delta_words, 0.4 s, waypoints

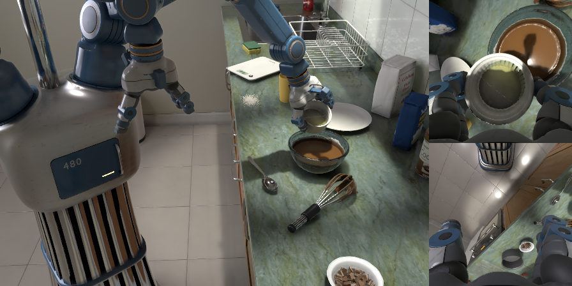R -130 388 724, 0 100 0, 80 0 60, 115, tips 0 -72 116, 15 70 117, -15 70 117. L 266 577 1046, 41 91 5, -68 34 -65, 80, tips 0 51 116, 16 -52 117, -15 -51 118. Camera 720, -1 54 84, 100 3 0

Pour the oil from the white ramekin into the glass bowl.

R right 0 L up 2 near 3 tipaway 5 tipleft 1 close 15t500486499i500513500m501512500
